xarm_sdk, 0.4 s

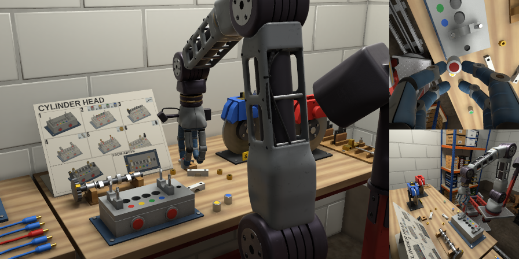R 436 -411 171, 0 -1 -100, 16 -99 1, 21, tips 18 -18 147, 18 19 147, -18 15 146, -18 -15 146. Base. Camera 550 650 591, -11 -95 -30, -99 12 -1
arm.set_servo_cartesian([436.3, -410.7, 170.7, 179.5, 0.2, 9.2])
arm.set_gripper_position(139)
arm.move_thumb(18.4, -17.8, 146.8)
arm.move_index(18.4, 18.7, 146.9)
arm.move_middle(-18.4, 14.6, 145.7)
arm.move_ring(-18.4, -14.6, 145.7)
base.move(0.0, 0.0, 0.0)

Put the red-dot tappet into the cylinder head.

arm.set_servo_cartesian([558.3, -389.6, 166.4, 179.7, -0.3, 21.1])
arm.set_gripper_position(32)
arm.move_thumb(18.4, -10.8, 144.7)
arm.move_index(18.4, 9.1, 143.9)
arm.move_middle(-18.4, 9.5, 143.6)
arm.move_ring(-18.4, -9.5, 143.6)
